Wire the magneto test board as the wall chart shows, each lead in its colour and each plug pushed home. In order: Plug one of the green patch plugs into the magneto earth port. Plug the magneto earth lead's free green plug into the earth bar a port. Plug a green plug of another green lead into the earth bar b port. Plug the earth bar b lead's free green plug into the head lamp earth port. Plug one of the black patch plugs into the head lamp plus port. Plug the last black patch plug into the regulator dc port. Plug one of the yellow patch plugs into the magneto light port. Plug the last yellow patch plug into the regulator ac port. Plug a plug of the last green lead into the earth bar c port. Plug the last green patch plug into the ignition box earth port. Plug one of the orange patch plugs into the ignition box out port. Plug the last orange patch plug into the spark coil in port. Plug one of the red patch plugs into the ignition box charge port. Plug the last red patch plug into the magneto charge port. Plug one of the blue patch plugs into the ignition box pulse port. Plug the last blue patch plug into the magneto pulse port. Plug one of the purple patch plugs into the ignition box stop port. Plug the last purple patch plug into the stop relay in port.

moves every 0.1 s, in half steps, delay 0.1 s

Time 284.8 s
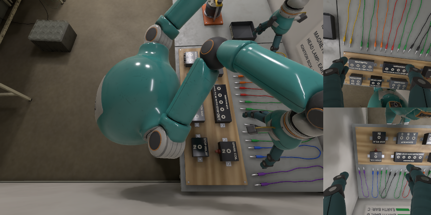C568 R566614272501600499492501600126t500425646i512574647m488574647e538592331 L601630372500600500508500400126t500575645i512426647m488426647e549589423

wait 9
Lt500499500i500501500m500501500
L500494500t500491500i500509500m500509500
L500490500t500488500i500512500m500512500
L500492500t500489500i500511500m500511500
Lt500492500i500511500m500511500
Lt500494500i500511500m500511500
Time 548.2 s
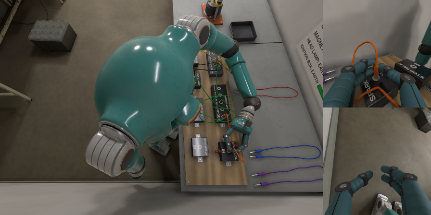C568 R419803265446575538506458591017t500482645i512516646m488516646e463686257 L570678271451512414413503550004t500509644i512490646m488487647e579659393

L500528504
L498526505
L498528505
hold
hold
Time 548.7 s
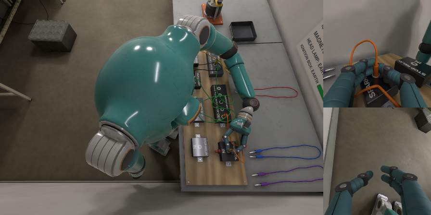C568 R419803265446575538506458591017t500482645i512516646m488516646e463686257 L570679271451512414413503550003t500509644i512490646m488487647e578660393

L500512504t500471481i500524486m500527486
L501500506t500484491i500513493m500516493
L504496512t500502500i500499499m500502499
L508494521502500499500t500508501i500494500m500498500
L518484536t500509502i500494500e504476529
Re501500502 L524472546503500501500t500507501m500498499e508466538
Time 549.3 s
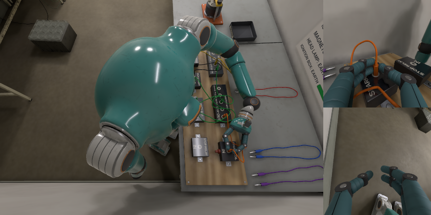C568 R420803265446575538506458591017t500482645i512516646m488516646e463687257 L570678273451514414413503550009t500512644i512487647m488485647e579658395

L525462545518496509500t500502501i500498500m500499500e525440544
L522460543533494517500e540412543
L525456544544490520500t500499500i500501500
L525460544550486524500
L525462544552482523500
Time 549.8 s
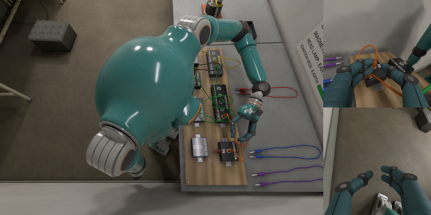C568 R420803265446575538506458591017t500482645i512516646m488516646e463686257 L578668286453531417412480542017t500518646i512483647m488484647e589632407

L523464545552480523500
L524468546553476520500
L525472548551474521500
L525474550550470519500
L525478550549468517500
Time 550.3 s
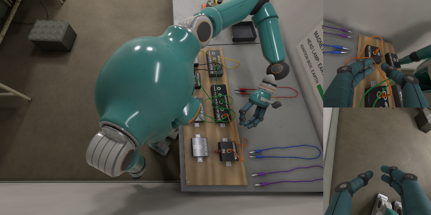C568 R420803265446575538506458591017t500482645i512516646m488516646e463686257 L583660298460558429413452510016t500517646i512484647m488484647e592608411

L525482550548466514500
L526486552547464512500
L526490554546462510500
L526494556545460509500
L526500556541460506500
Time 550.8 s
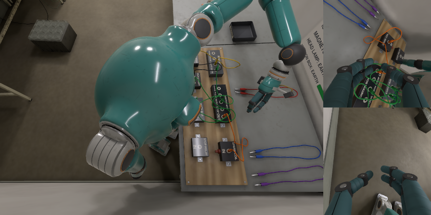C568 R420803265446575538506458591017t500482645i512516646m488516646e463686257 L592656314473583451426450455016t500517646i512484647m488484647e589592414

L529504557542458503500
L530510559538458501500
L530516559537456497500
L528524560536456495500
L527532558533458494500
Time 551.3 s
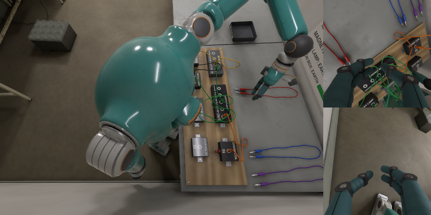C568 R420803265446575538506458591017t500482645i512516646m488516646e463686257 L600659331487596476453473416016t500517646i512484647m488484647e587588416

L527544558529458492500
L526556554529462490500
L520566544522470491500e510514493
L515570533512480494500
L510566520507490496500
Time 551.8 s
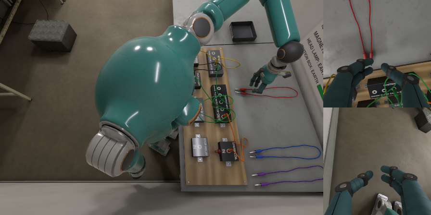C568 R420803265446575538506458591017t500482645i512516646m488516646e463686257 L607673345499600498483498401016t500517646i512484647m488484647e589591415

L504558512
L500534504
hold
hold
hold
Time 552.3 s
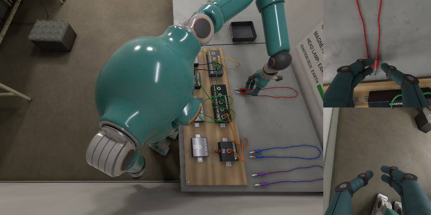C568 R420803265446575538506458591017t500482645i512516646m488516646e463686257 L608683347500600500486500401016t500517646i512484647m488484647e590595414

L498514501500504500500
L496528502500506500500
L494534501499508498500
L494532501499508498500
L496530502
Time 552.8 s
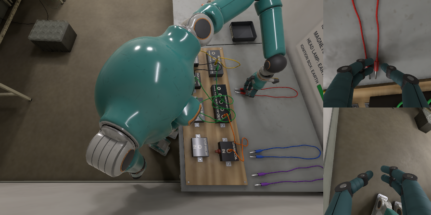C568 R420803265446575538506458591017t500482645i512516646m488516646e463686257 L607689347500600500481500402016t500517646i512484647m488484647e591598413

L501528502t500495500i500504500m500505500
L500522500i500505500m500505500
L500518500t500494500i500505500m500505500
L501516502t500499500i500505500m500499500
Lt500501500i500505500m500500499
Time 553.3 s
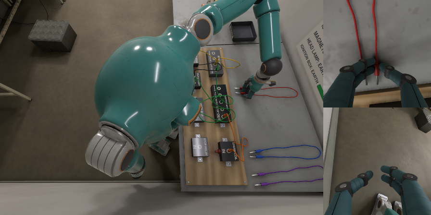C568 R420803265446575538506458591017t500482645i512516646m488516646e463686257 L607693347501600499480500402008t500513646i512488647m488487647e591600413

L500516504t500495498i500504498m500505498
Lt500485494i500511495m500512496
Lt500476488i500517492m500518493
Lt500475487i500518491m500519492
hold
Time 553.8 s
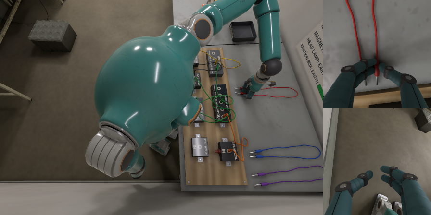C568 R419803265446575538506458591017t500482645i512516646m488516646e463686257 L607693347501600499480499402004t500511644i512491646m488489646e591600413

L501512506t500478489i500516493m500517493
L501508506t500481491i500514494m500515494
L500500504t500483492i500512495m500513495
L500488504t500484492i500511495m500512495
L499472503t500485493m500512495
L498448501500500500500t500486494i500510496m500511496
L496432500499504503500
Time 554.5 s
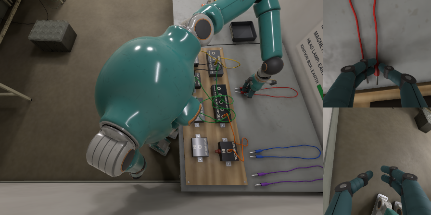C568 R420803265446575538506458591017t500482645i512516646m488516646e463686257 L607691348500600500480500402004t500511644i512491646m488489646e591599413

L494424501498516510500
L489424501496532518500t500487494i500509496m500511496
L487426502491542522500
L485434501490546525500
L483444502487550527500
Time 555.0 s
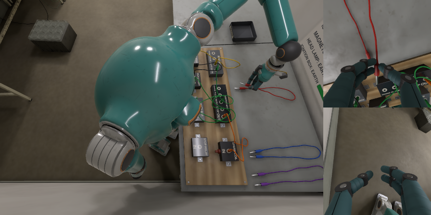C568 R420803265446575538506458591017t500482645i512516646m488516646e463686257 L604669348487599497457491410005t500511645i512490646m488488646e586589417

L483452502482552527500
L483458502480552526500
L481464503477552525500
L481470503474552524500
L479474504472550525500e504498494
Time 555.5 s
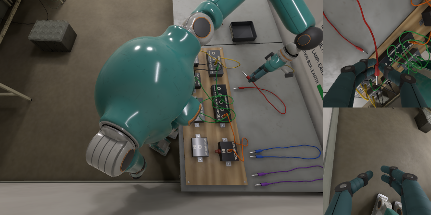C568 R420803265446575538506458591017t500482645i512516646m488516646e463686257 L598656349461592492426463444005t500511645i512490646m488488646e585588418

Re506502504 L479478504468548525500
L479482502464548525500
L477488503461548524500
L477488503458546524500
L477492503456542525500
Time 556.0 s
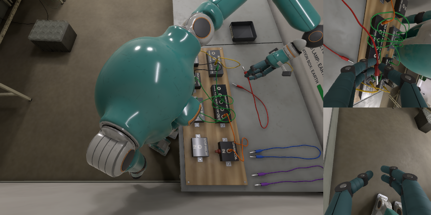C568 R420803265446575538506458591017t500482645i512516646m488516646e464687257 L592651349436576488424435496005t500511645i512490646m488488646e587590417

L477496503455540523500
L477498503453538522500
L477500503448536522500
L477506503447532523500
L477510503446528521500
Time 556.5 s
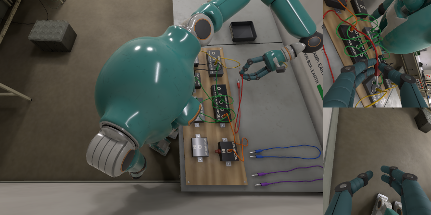C568 R420803265446575538506458591017t500482645i512516646m488516646e464687257 L585649350417554484447432551005t500511645i512490646m488488646e589596415

L475512504445526519500
L475514504443524520500
L474520502443520520500e507536492
L474526502443516520500
L474530502442514518500
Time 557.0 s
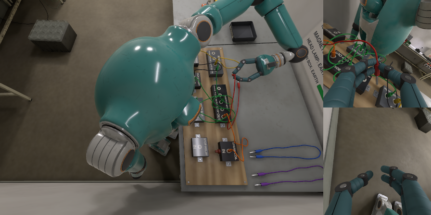C568 R420803265446575538506458591017t500482645i512516646m488516646e463686257 L578653351405527482473463589005t500511645i512490646m488488646e590606414

L475536504444510517500
L477536503452508516500
L481536503463504512500
L485536501475502508500
L489532501487500505500
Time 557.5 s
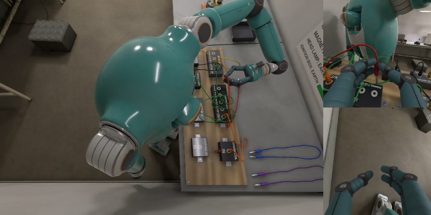C568 R420803265446575538506458591017t500482645i512516646m488516646e463686257 L572662352402504482482501598005t500511645i512490646m488488646e590620412

L494520501494500501500
hold
hold
hold
L509518500497500504500t500486493i500510495
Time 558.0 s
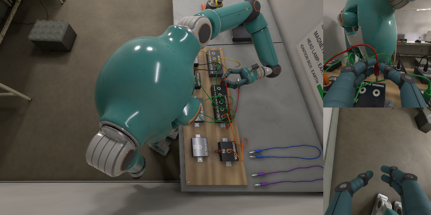C568 R420803265446575538506458591017t500482645i512516646m488516646e463686257 L570665352402503482482505598005t500511645i512490646m488488646e590622412

L516534501495500507500t500485493i500511495m500512495
L507532501
L495520498
L490514498
L495512498
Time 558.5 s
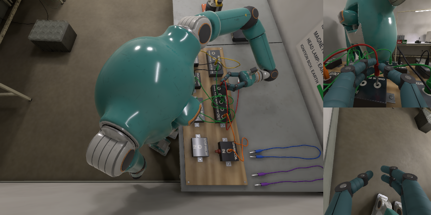C568 R420803265446575538506458591017t500482645i512516646m488516646e463686257 L571672352402499482482507598005t500511645i512490646m488488646e590628409

L500514500
L505516502e506506490
L505514502
L503510501
L500510500501500497500t500488495i500509497m500510496
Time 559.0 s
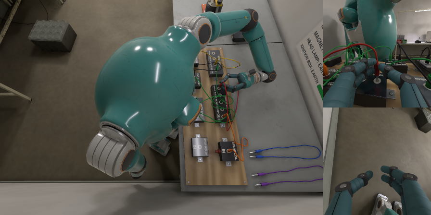C568 R420803265446575538506458591017t500482645i512516646m488516646e464687257 L572675352402498482482507598004t500511645i512491646m488488646e590630407

L498508501t500492497i500505498m500507498
L497506499500500496500t500497499m500504499
L496506500502500495500t500501501i500501500m500502500
Lm500502499
hold
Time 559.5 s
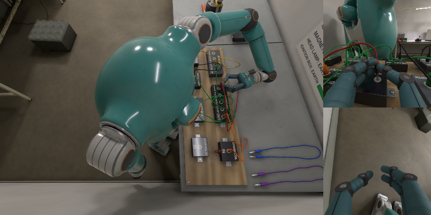C568 R420803265446575538506458591017t500482645i512516646m488516646e464687257 L572675351402501482482508598000t500506643i512493646m488490646e590629408

hold
L494502501m500501500
L494498501i500499500m500500501
Lt500502500i500498500m500498500
Lt500503500i500497500m500497500
Lt500505500i500496500m500496500
Lt500509501i500492500m500493500
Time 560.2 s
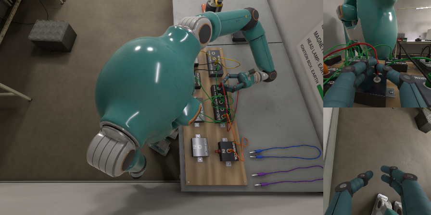C568 R420803265446575538506458591017t500482645i512516646m488516646e464687257 L572675352402502482482507598002t500508643i512491645m488487646e590628408

Lt500511502i500490501m500493500
Lt500509502m500497500
Lt500504502i500497501
Lt500501501
hold
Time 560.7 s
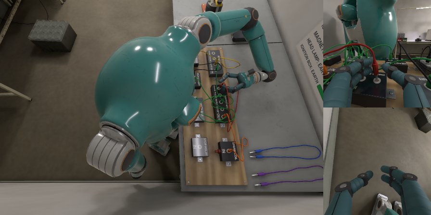C568 R420803265446575538506458591017t500482645i512516646m488516646e464687257 L571675352402502482482507598021t500519645i512481646m488482646e590628408

hold
L499498498504500498500
L498496496505500497500t500495498i500504499m500503499
L499496498t500497500i500503500m500503500
L500498500502500499500t500496500i500505500m500504500
Lt500497501m500503501
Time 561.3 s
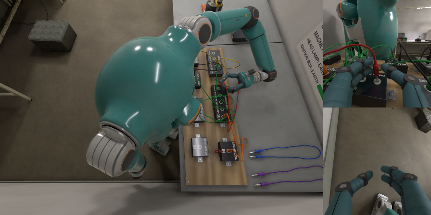C568 R420803265446575538506458591017t500482645i512516646m488516646e464687257 L571674351402503482482505598015t500516645i512484646m488484646e590627409

Lt500496500i500505500m500504500
Lt500496500i500505500m500505500
Lt500498500i500505500m500502500
Lt500494497i500504498m500505498
Lt500485493i500510495m500511495
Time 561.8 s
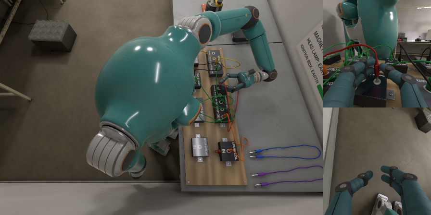C568 R420803265446575538506458591017t500482645i512516646m488516646e464687257 L571674351402504482482505598008t500513646i512489647m488487647e590627409

Lt500478488i500516492m500517492
Lt500477488i500518492m500518492
hold
hold
hold
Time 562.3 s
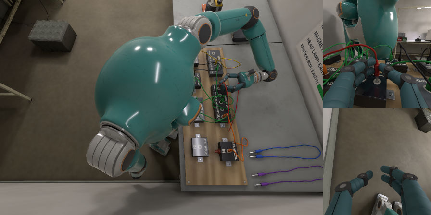C568 R420803265446575538506458591017t500482645i512516646m488516646e464687257 L571674351402504482482505598005t500511645i512489646m488488646e590627409

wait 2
L501500502497500499500t500474486i500521490m500521490
L501498502494500501500t500473484i500522489m500522489
L501498502496500500500
hold
L500502500
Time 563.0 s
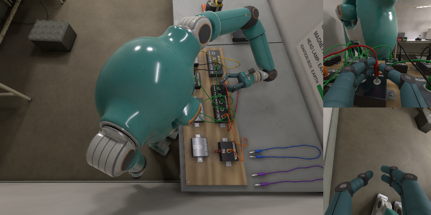C568 R420803265446575538506458591017t500482645i512516646m488516646e464687257 L571674352402503482482507598005t500511644i512489646m488488646e590627409

L498504501
L499504503
L501504502
hold
L498504501
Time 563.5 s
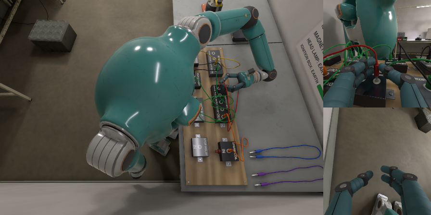C568 R420803265446575538506458591017t500482645i512516646m488516646e464687257 L571674352402503482482507598005t500511644i512489646m488488646e590628409

L498506501
hold
L500506500
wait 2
L501506502
hold
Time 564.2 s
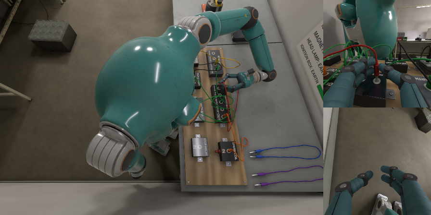C568 R420803265446575538506458591017t500482645i512516646m488516646e464687257 L571675352402503482482508598005t500511644i512489646m488488646e590628409

hold
L500506500
L500508500t500472483i500523488m500524488
hold
L500510500
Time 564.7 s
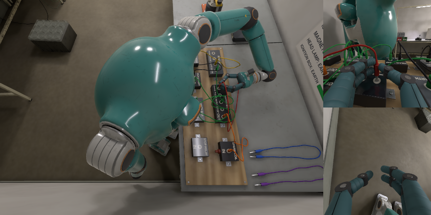C568 R420803265446575538506458591017t500482645i512516646m488516646e464687257 L571675352402503482482508598005t500510644i512489646m488488646e590628409

hold
L498510501
L500506500
L500506500
hold
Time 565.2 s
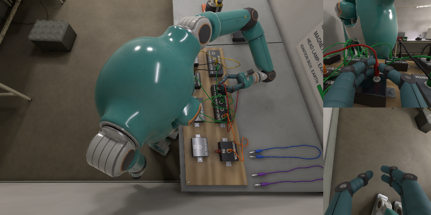C568 R420803265446575538506458591017t500482645i512516646m488516646e464687257 L571676352402503482482507598004t500510644i512489646m488488646e590629408

hold
L500502500t500468479i500526486m500527486
L500500500i500527486
Lt500476486i500520490m500521490
Lt500492496i500507497m500508497
Lt500504501i500497500m500498500
Lt500506501i500496500m500497500
Lt500505501i500496500
L500500500501500497500m500498500
L500492500506500490500t500501500m500499500
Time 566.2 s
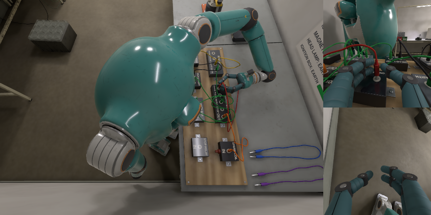C568 R420803265446575538506458591017t500482645i512516646m488516646e464687257 L571676352402504482482507598014t500517646i512485646m488485646e590629408

L500486500512500480500t500496500i500504500m500504500
L500490500510500484500t500495500
L500500500t500495500i500505500m500505500
L500504500t500499500i500505500m500499500
L500504500i500505500
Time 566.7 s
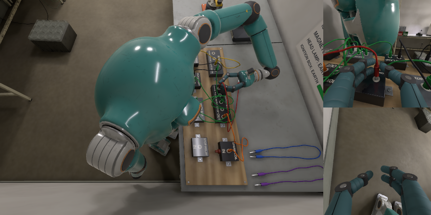C568 R420803265446575538506458591017t500482645i512516646m488516646e464687257 L571675352403515483483503598008t500513646i512489647m488486647e590623411

Lt500492497i500505498m500507498
Lt500478490i500515493m500518493
L500504500t500467480i500524486m500527487
L500508500t500465476i500527484m500529484
L501512502
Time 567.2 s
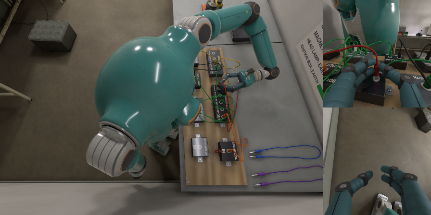C568 R420803265446575538506458591017t500482645i512516646m488516646e464687257 L571675352403514483483503598004t500510645i512490646m488488646e590624411

L501518502
L498522501
L496524502
L499526503
L501524502
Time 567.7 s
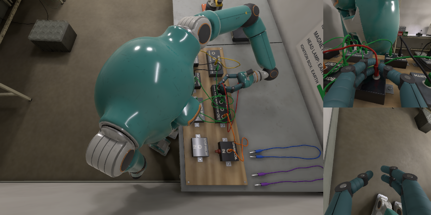C568 R419803265446575538506458591017t500482645i512516646m488516646e464687257 L571678352402514483483504598004t500510645i512490646m488488646e590626410

L498518501
L498516501
hold
hold
L498508501t500470480i500525486m500526486
L499500503t500483490i500513493m500515493
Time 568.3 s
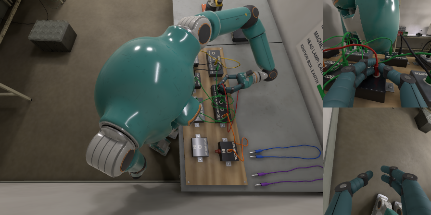C568 R420803265446575538506458591017t500482645i512516646m488516646e464687257 L571679352402513483483504598004t500510645i512490646m488488646e590627409

L506498504t500501499i500499499m500501499
L515496503t500507501i500494500m500496500
L532484506t500508501i500494500
L543466509m500497500e512478492
L539440511t500502500
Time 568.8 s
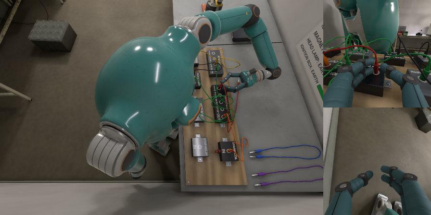C568 R420803265446575538506458591017t500482645i512516646m488516646e464687257 L577675353403514483483503598016t500518645i512484646m488484646e591624409

L527416513
L495402516t500499500i500501500
L464400518i500501500
L438422520
L429450518
